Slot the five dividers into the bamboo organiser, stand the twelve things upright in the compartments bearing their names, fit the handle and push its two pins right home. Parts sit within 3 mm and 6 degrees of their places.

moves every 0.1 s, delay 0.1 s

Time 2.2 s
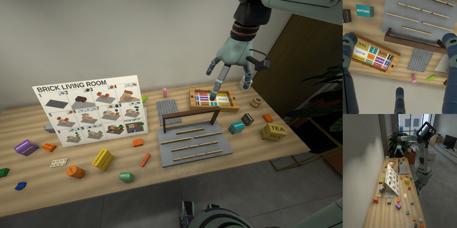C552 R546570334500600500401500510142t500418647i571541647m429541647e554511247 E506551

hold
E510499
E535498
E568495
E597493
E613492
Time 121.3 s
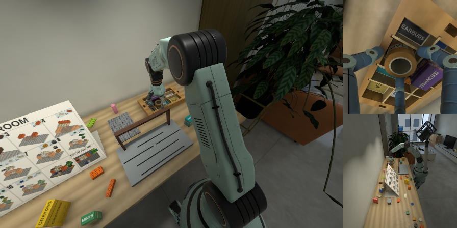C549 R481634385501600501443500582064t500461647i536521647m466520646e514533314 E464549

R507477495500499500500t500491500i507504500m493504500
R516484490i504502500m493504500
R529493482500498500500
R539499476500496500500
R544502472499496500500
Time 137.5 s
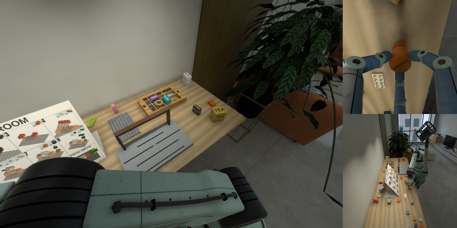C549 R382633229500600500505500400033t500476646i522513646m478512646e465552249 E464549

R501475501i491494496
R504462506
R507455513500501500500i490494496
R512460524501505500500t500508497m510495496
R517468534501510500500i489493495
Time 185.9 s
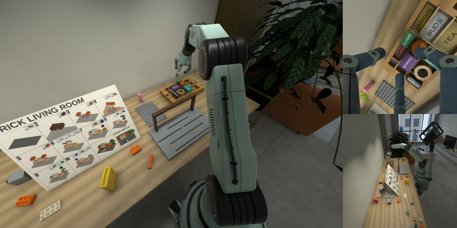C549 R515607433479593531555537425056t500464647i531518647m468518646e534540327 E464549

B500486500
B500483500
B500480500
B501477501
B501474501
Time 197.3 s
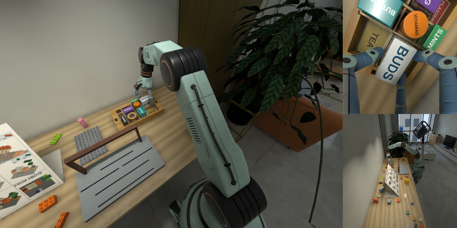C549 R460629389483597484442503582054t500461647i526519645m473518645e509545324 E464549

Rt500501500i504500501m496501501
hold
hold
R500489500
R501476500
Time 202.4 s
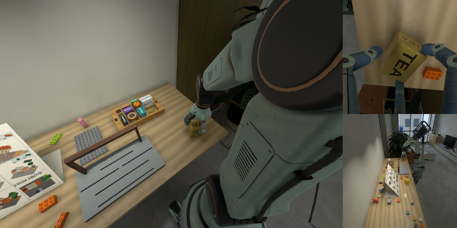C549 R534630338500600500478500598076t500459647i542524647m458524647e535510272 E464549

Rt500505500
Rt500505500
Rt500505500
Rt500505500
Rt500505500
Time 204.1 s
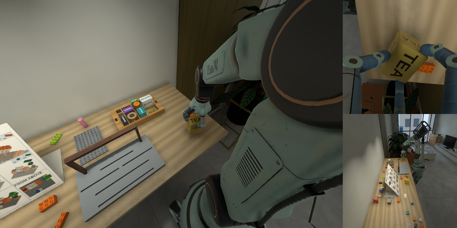C549 R531621340500600500477500597064t500473646i541523646m460523646e536510268 E464549

R465488527500493500500
R461491529500492500500
R460491529500492501500
R460491527500493501500t500506498i487495498m512495498
R459491526500493501500
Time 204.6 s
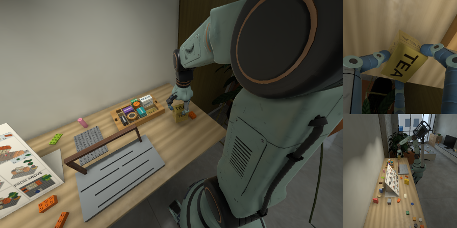C549 R511614355501600500464500593064t500473646i541523646m460523646e533512278 E464549

R458490525500492501500
R458490524500492501500
R457489522500492501500
R456489521500492501500i487496498m513496498
R458489519500493501500
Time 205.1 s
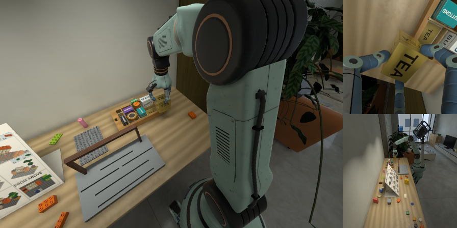C549 R488608368500600499451501587064t500473646i541523646m460523646e525517292 E464549

R461490516500494501500
R469492512501495501500
R479494508501496500500
R490497504
hold
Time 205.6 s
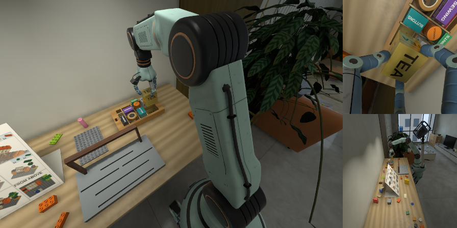C549 R471604374501600499442501582064t500473646i541523646m460523646e516524302 E464549

R500499500500500501500
hold
R501501500
R501509500
R501517500501499501500
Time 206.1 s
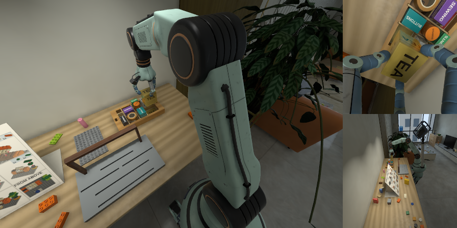C549 R471605375500600499442500582064t500473646i541523646m460523646e515525302 E464549

R500523500
R500525500501500500500
R500527500
R500526500
R500523500t500505499m514497498
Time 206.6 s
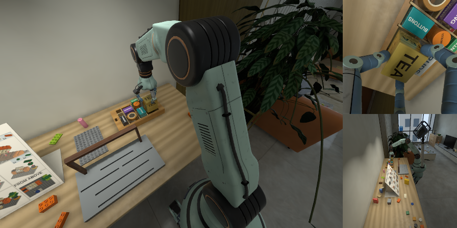C549 R471618375499600500442499581064t500473646i541523646m460523646e514526304 E464549

R500519500
R500515500
R500510500t500503499i490497499m510497499
R500504500t500501500i497499500m503499500
Rt500499500i501500500m499500500
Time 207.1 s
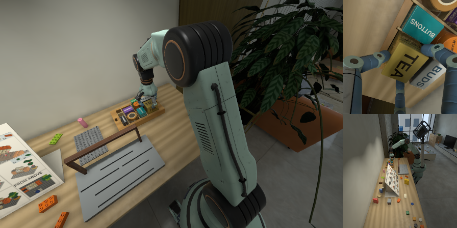C549 R471626375499600501442499581065t500473646i541523646m460524646e513528307 E464549

Rt500496500i502501500m497501500
Rt500494500i504502500m496502500
Rt500475500i513509500m486508500
Ri511507500m490506500
Ri504503500m496502500
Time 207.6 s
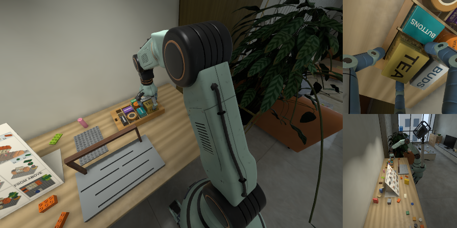C549 R471627375499600501442499581089t500457647i550529647m451528647e513528307 E464549

Ri496498500m504498500
Ri493496500m506497500
hold
hold
Rm501499500
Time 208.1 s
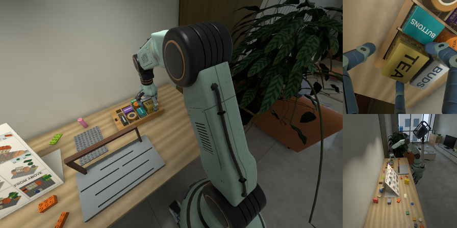C549 R471627375499600501442499581091t500447646i546527647m453527647e513528307 E464549

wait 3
R500488500
R500474500
R500462500
R500457500
R500462500
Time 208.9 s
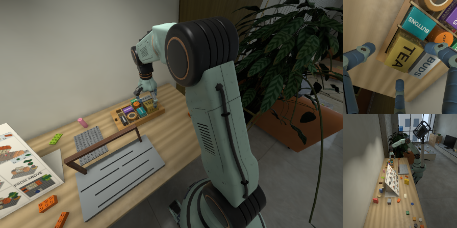C549 R471617375499600501442499581091t500447646i546527647m454527647e514526304 E464549

R500474500
R500487500
hold
R500500500
hold
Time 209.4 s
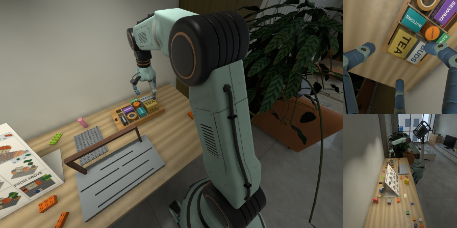C549 R471604375499600501442499581091t500447646i546527647m454527647e516524302 E464549

hold
B500502500
B500507500
B500512500
B500517500
B500521499
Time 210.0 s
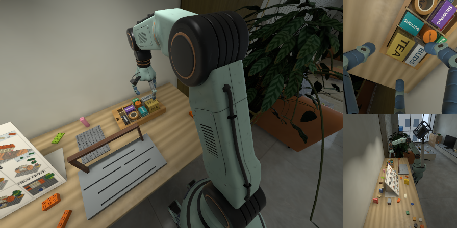C549 R471604375499600501442499581091t500447646i546527647m454527647e516524302 E464549

B500525499
B500528500
B500531500
B500534499
B500535499
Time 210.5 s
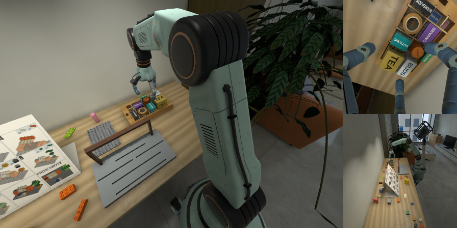C549 R471604375499600501442499581091t500447646i546527647m454527647e517524303 E464549

B500536499
B500537500
B500537500
B500535499
B500534499
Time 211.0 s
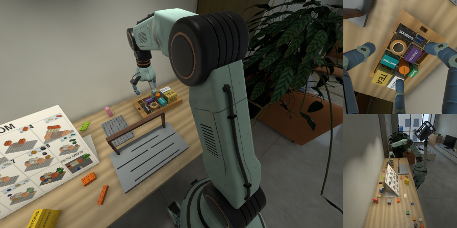C549 R471604375499600501442499581091t500447646i546527647m454527647e518524303 E464549

B500532499
B500529500
B500525500
B500521500
B501518499
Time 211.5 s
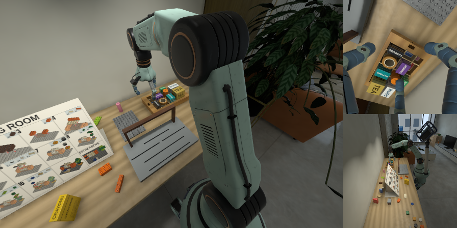C549 R471604375499600501442499581091t500447646i546527647m454527647e517524303 E464549

B501513499
B500508500
hold
hold
hold
